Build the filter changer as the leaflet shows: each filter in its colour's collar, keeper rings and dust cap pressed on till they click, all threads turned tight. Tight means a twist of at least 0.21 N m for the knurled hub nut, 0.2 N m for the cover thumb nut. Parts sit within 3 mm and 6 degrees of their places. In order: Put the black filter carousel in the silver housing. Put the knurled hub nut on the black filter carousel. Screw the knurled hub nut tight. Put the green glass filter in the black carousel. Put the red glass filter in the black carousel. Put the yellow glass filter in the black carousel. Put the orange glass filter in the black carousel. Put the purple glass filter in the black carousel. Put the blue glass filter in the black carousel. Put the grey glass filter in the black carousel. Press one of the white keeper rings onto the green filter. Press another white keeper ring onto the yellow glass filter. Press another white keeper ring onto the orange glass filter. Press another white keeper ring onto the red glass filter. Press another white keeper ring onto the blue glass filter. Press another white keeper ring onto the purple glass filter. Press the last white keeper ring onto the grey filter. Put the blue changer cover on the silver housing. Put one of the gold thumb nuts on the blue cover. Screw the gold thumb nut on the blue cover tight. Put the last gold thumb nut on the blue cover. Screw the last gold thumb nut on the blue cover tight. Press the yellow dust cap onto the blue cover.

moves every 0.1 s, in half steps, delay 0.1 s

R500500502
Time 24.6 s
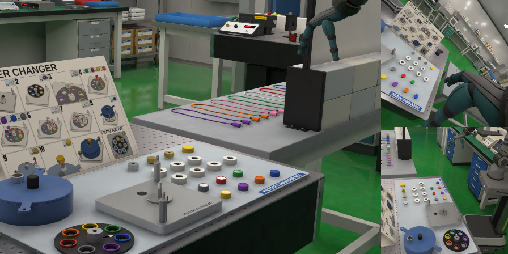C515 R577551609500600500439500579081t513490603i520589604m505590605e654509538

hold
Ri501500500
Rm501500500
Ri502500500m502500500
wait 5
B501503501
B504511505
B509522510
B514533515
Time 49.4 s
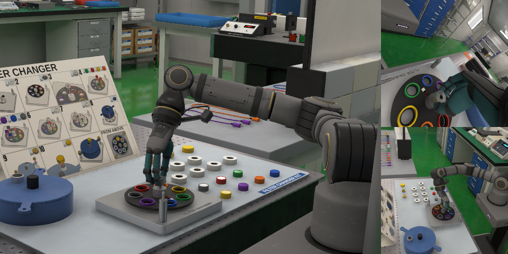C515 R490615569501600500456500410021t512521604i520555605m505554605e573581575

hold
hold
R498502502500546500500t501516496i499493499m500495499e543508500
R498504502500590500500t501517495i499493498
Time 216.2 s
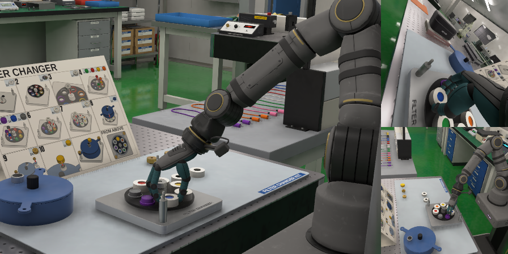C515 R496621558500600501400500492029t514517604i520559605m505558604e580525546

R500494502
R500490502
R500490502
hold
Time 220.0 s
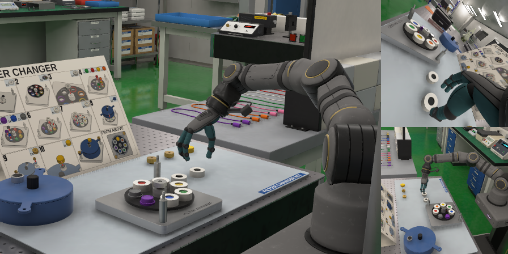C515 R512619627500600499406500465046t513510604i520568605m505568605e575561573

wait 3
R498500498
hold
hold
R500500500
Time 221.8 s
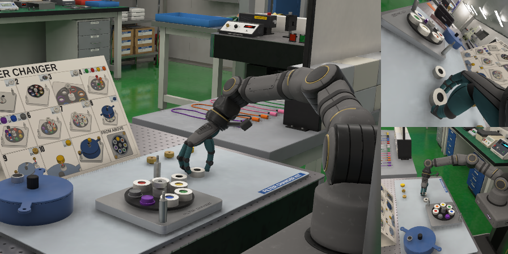C515 R512628627500600500406500465036t513515605i520563605m506564605e576564574

Rt500499500i501500500m500494500
Rt500501500i500499500m500499500
Rt500505499i500497499m500498499
R500498500t501510498i499495499m500497498
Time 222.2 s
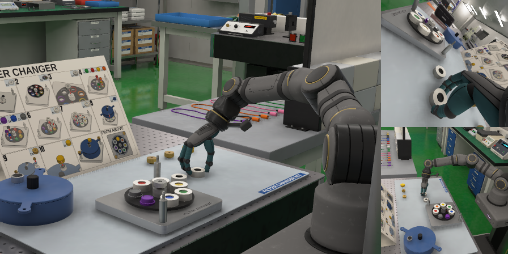C515 R512628626500600500406500465034t513515605i520561605m506561606e576564574

R500494500t501508499i500496499m500497499
R498484498t501508499
R497470495
R493456482500496500500
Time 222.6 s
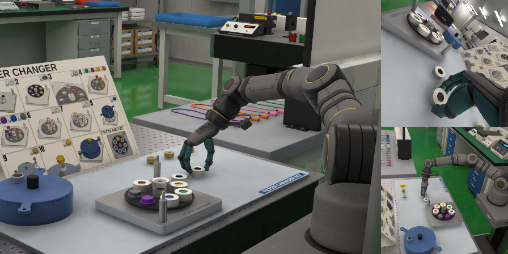C515 R512626626500600500406500465032t513516604i520561605m506561605e576563573

R486448467500492500500
R477440439500490500500
R467438416500490498500
R462440399500490498500m499496499e526430468
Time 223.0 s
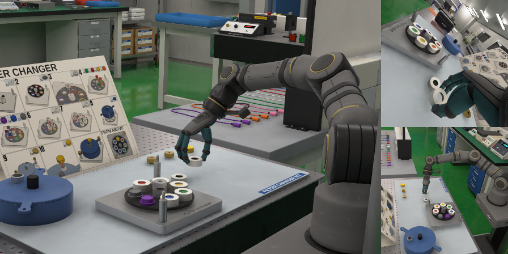C515 R509617618500600501408500461032t513516604i520561605m506561605e579554570

R457446390498490500500t500509499i499495500
R456452388498490500500t500510498i499494499
R456456386498490500500t501511498m500495499
R454460386498490500500t501512498i499493499m500494499
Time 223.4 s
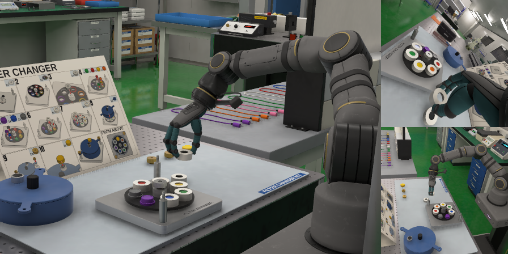C515 R501608599501600501410501456032t513517604i520561605m505561605e581543564

R454464386498490500500
R455470384498490502500
R453476383500488500500
R455490382500488500500
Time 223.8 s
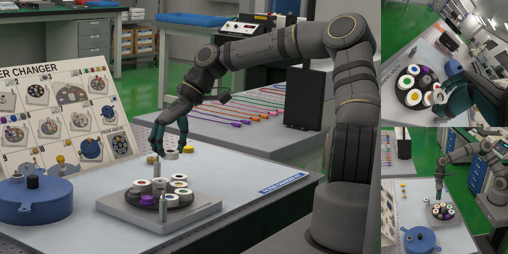C515 R493602579500600501413501451031t513517604i520561606m505560606e581535558

R454508386498488500500
R462534401498490500500t501510498m500496498
R470554421498490502500t500508499i500495499m500496499
R481562450500490500500t500509499
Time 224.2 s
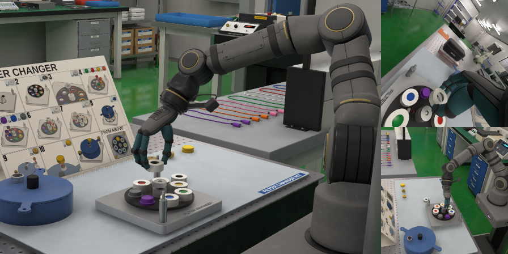C515 R486606562501600501416501445032t513516604i520561606m505560605e576533556

R489556471500490502500t500510499i499494499
R494544489500492500500t501512498m500495499
R498532498t501509499i499495499m500496499
R500520500
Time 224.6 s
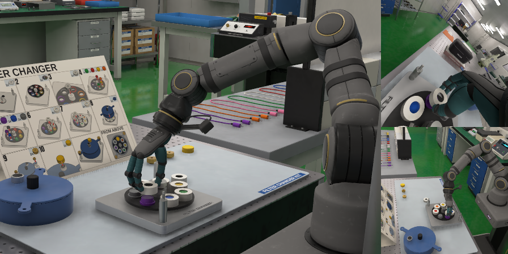C515 R485615558501600500419501441032t512516605i520561606m505560606e573536559

hold
R500502500t501509498
hold
hold
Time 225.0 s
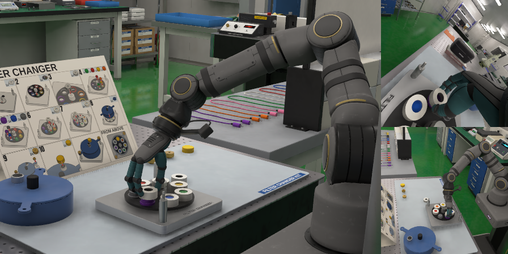C515 R485616558501600500419501441032t512516605i520561606m505560606e573537559

R498500502
R496502501
R496508501
R498512502
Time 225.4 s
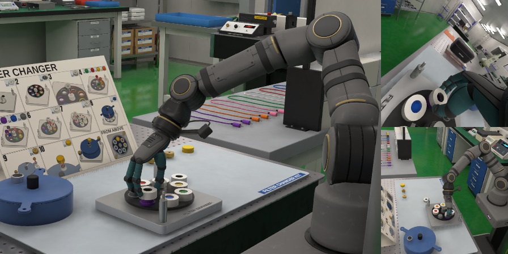C515 R484617558501600500419501441032t512516604i520561606m505560606e573537560

R500514502
R500514502
R500510500
R500508500
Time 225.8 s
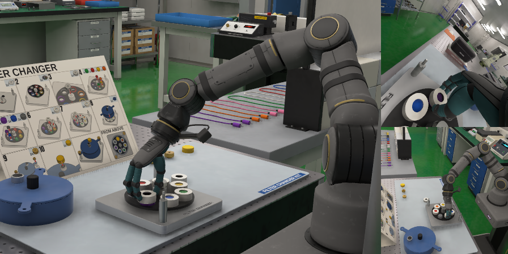C515 R484619558501600500419501441032t512516604i520561606m505560606e572538560

hold
hold
hold
R500506500t500512498i499494499
R500510500t501520495i499490497m500492497
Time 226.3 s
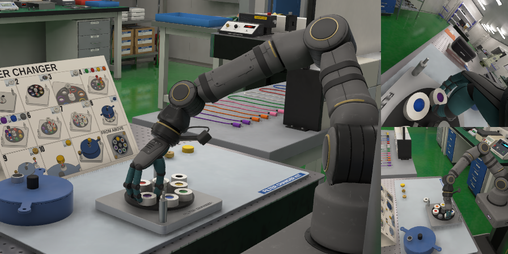C515 R484620558501600501419501441032t513516604i520560606m505560606e572538561

R500516500t502528491i498486496m500488495
R500518502t503532490i498485496m500487495
R500520502t504535487i498483495m499486495
R500522502t505537485i498482495m499485495
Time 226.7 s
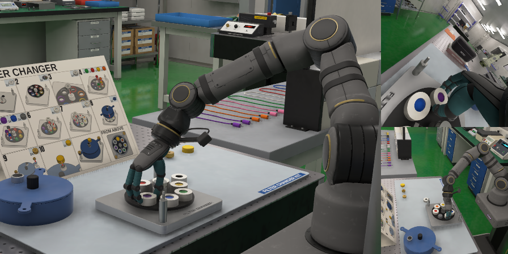C515 R484620558500600501419501441030t512517604i520559605m506559604e572539561

Rm499484494
hold
R500510500
R500502500
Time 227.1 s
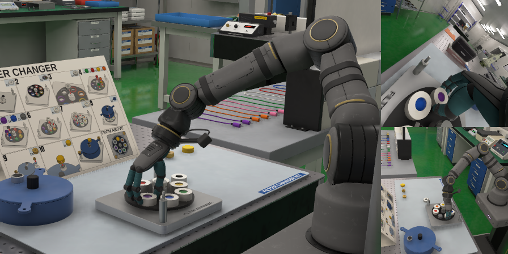C515 R484621558500600501419500441029t512517604i520559605m505558604e572539561

R500494500
R500490500
R498490500
hold
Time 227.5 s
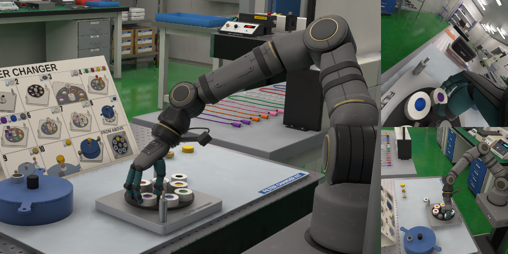C515 R484620558501600500419501441029t512517604i520559605m505559605e572538561

hold
R500496500t503529491i498486496m500487495
Rt501510498i500495499m500496499
Rt500499500i500501500m500501500
Rt500499500i500502500m500501500
R500494502t500499500i500502500m500502500
R500494502t500499500i500502500m500502500
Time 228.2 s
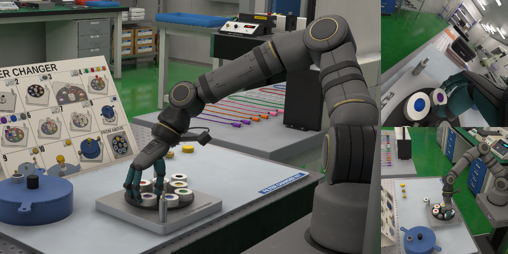C515 R484620558501600500419501441034t512514605i520561605m505560605e572538561

R500492500t500495499i500505500m500506500
R500488500t501495500i500506500m500507500
R500476500t501497500i500504500m500505500
R501462504i500502500
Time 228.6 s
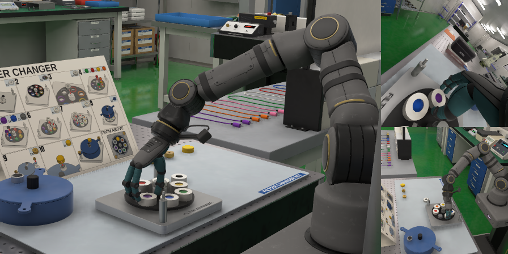C515 R484618558501600500419501441043t512510604i520566605m505566605e572537560

R504446511500506500500i500502500m500502500
R508436524500512500500
R516428554500516500500
R525430584500518500500
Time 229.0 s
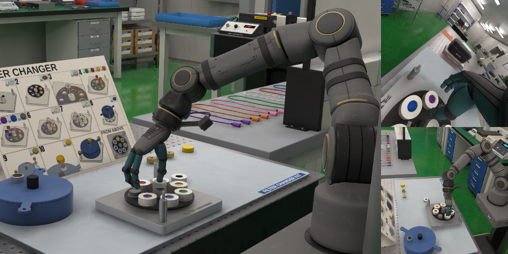C515 R485609560501600501417501444046t513510604i520568605m505568605e575533556

R532440612498520500500
R536456625498520500500
R538474631500520500500
R538490633500518500500e508536532
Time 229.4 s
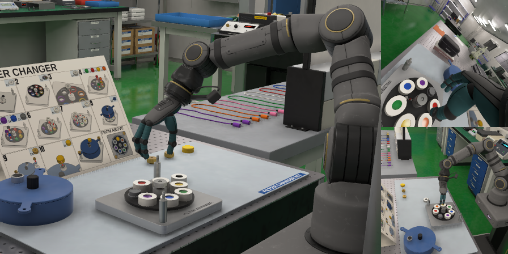C515 R490599578501600500411500454046t513510604i520569605m505569605e579534557

R538506633502518500500e503544537
R537524629500520500500
R535550618500520500500
R530574601500520500500
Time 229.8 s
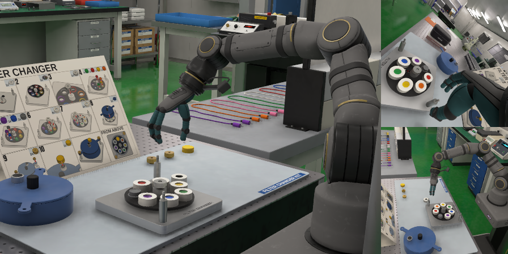C515 R497601601500600500407500464046t513510604i520569605m505569605e579542564

R519584571502520500500
R512580543502520500500
R505562517502516500500
R503546507502512500500
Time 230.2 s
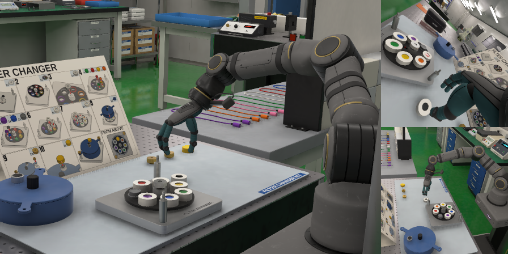C515 R500614613500600499403500475046t513510604i520569605m505569605e578549568

R500528502502508500500
hold
hold
hold
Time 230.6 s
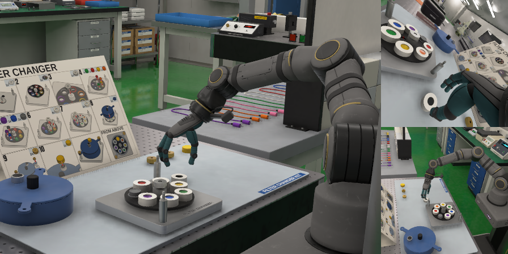C515 R500619613500600500402500480046t513510604i520569605m505569605e579550568

R500516498
R502532498
R502544498
R502542500t500503500i500497500m500497500
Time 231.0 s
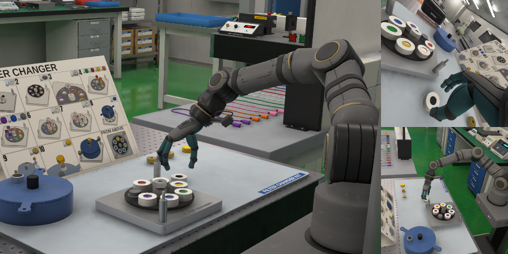C515 R501623613500600500402500480046t513510604i520569605m505569605e579552569

R500532500500502500500t500506500i500495500m500495500
R500522500m500495500
Rt500505500i500495500m500495500
Rt500504500i500495500m500495500
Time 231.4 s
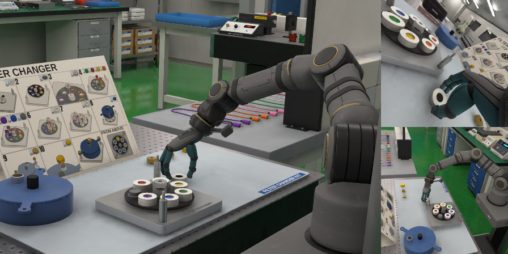C515 R501628613500600500402500481036t513515604i520564606m505564605e579554570

Rt500504500i500494500m500495500
Rt500501500i500499500m500499500
Rt500505499i499498499m500498499
Rt501510498i499497499m500497499
Rt501511498i499495499m500496499
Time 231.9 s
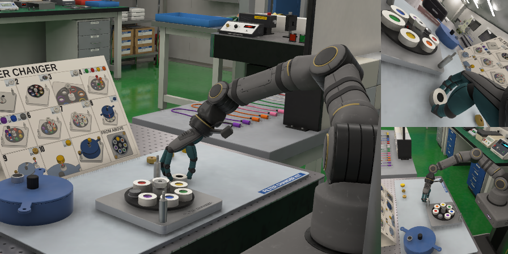C515 R501628613500600500402500481033t513516604i520562605m505562605e579554570

R498496500t501512498i500494499m500494498
R498484500
R498470498
R498452498500506500500i499494499
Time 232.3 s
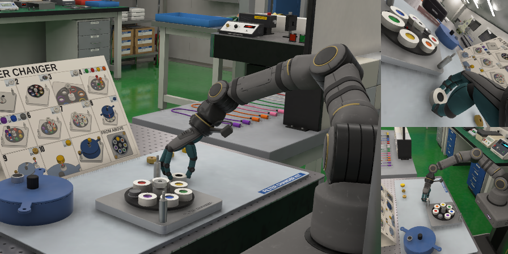C515 R501626613500600500402500481031t513517604i521561605m505561605e579553570

R497436493500512500500
R493414484500516500500
R485400471500518500500
R473404446500518500500
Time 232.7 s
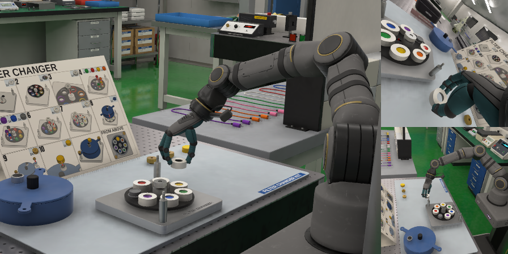C515 R500613611500600500401500489031t513517604i520561605m505561605e580544565

R461422424498518500500
R453450406498518500500
R449472395498518500500
R445488390500518500500
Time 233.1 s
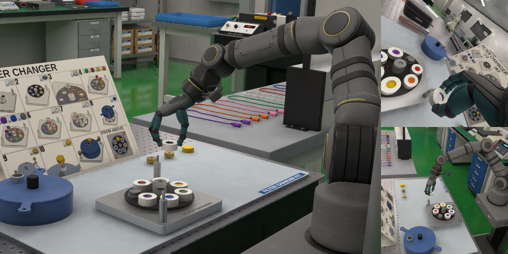C515 R492602596500600500400500500031t513517604i520561605m505561605e578531555

R446494388500518500500
R446502388500518500500
R447512392498518500500
R454532408498518500500
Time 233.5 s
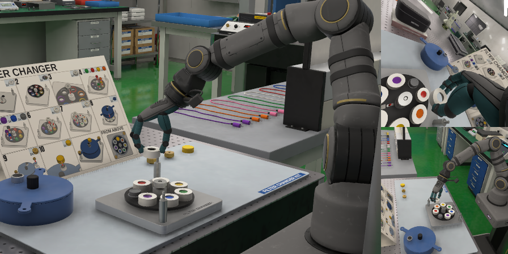C515 R483602577501600500401501511031t513517604i520561605m505561605e572523544

R465550428500518502500
R478558453500518502500
R488554475500518500500
R494542491500514500500
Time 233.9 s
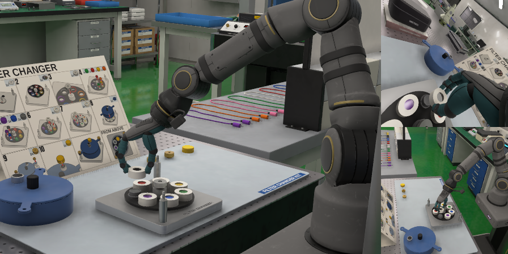C515 R478611567500600499402500521031t513517604i520561605m505561605e565522539

R498532498500512500500
hold
R502508500
hold
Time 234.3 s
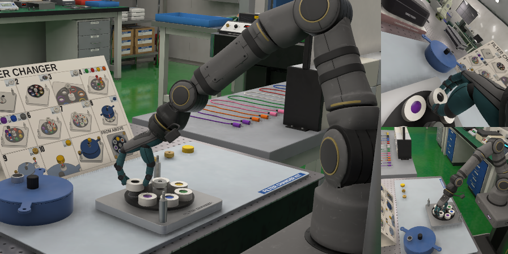C515 R478615567500600499404500526031t513517604i520561605m505561605e562522538

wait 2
R499502504
R499504504
R497510504
R500514502
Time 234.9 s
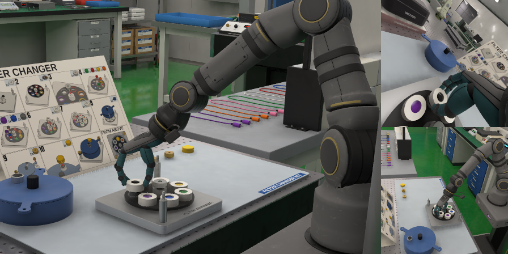C515 R478616567500600500404500526031t513517604i520561605m505561605e562522539

R500518502
R502518502
R500514502
R500508500
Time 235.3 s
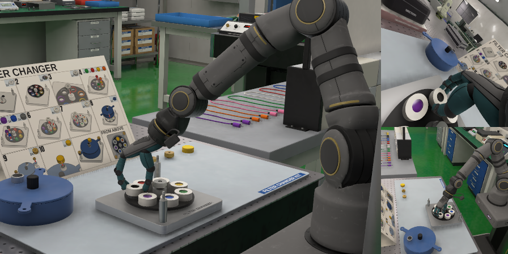C515 R478619567500600499404500526031t513517604i520561605m505561605e561523540

R500504500
hold
hold
hold
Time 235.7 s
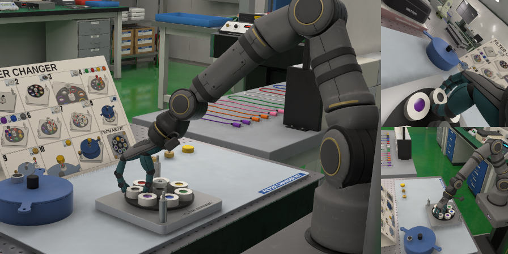C515 R478620567500600500404500526031t513517604i520561605m505561605e560524540

R500506502t501521495i499490498m500492498
R500512502t503532488i498484495m500486495
R500516502t504537484i498481494m500484494
R500520502t504537484m499484494
R500522502i497482495
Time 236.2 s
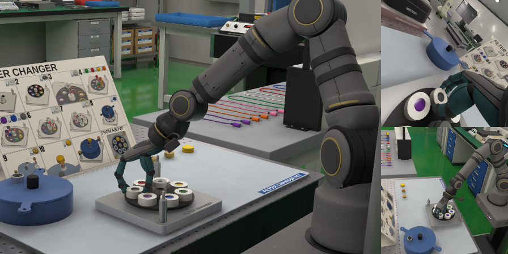C515 R478620567500600500404500527029t513518604i521560605m505559604e560524541

R500522500
R500522502t504537485m500484494
R500520502
R500512502
R500504502
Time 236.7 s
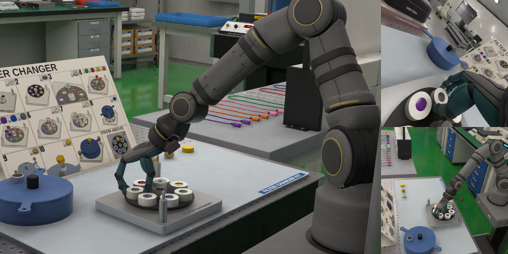C515 R478621567500600500404500526029t512517604i520559605m504559604e560524541

R500496502
R500492502
R500492502
hold
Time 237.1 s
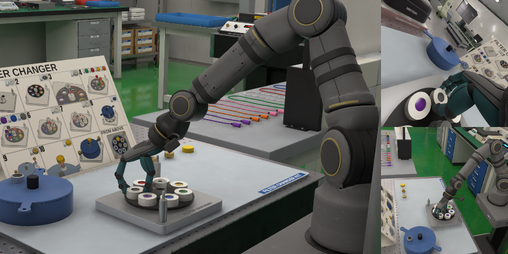C515 R478620567500600500404500526029t512518604i521560605m504559604e560524540

hold
R498498502t503528490i498486496m500487495
Rt501510498i499495499m500495499
Rt500499500i500501500m500501500
Rt500499500i500502500
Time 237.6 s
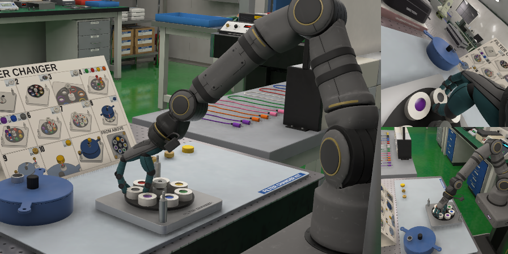C515 R478620567500600500404500526031t512516604i521560605m504559605e560524540

R500496502t500499500i500502500m500502500
R502494502t500499500i500503500m500503500
R502492502t500495499i500505500m500506500
R500488500t500494499i500506500m500507500
